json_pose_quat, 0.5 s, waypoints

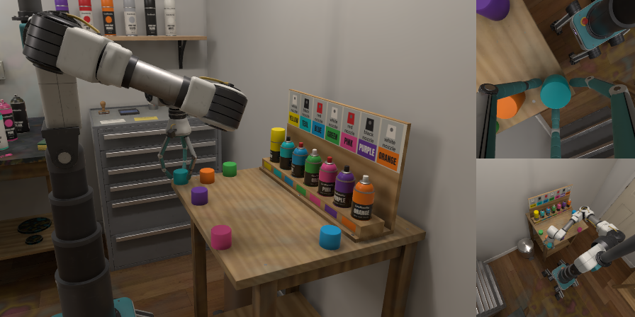R 352 60 879, 0 0 -100, -49 87 0, 56, tips 0 -34 200, 30 17 200, -30 17 199. Base. Camera 50 -1131 1364, 38 87 -33, 92 -40 1
{"arm": {"position": [0.352, 0.060, 0.879], "rotation": [0.000, -0.252, 0.968, 0.000], "gripper": 0.056, "thumb": [0.000, -0.034, 0.200], "index": [0.030, 0.017, 0.200], "middle": [-0.030, 0.017, 0.199]}, "base": [0.000, 0.000, 0.000]}

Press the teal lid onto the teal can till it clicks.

{"arm": {"position": [0.352, 0.061, 0.879], "rotation": [0.000, -0.252, 0.968, -0.002], "gripper": 0.034, "thumb": [0.000, -0.026, 0.199], "index": [0.020, 0.012, 0.198], "middle": [-0.022, 0.013, 0.198]}}
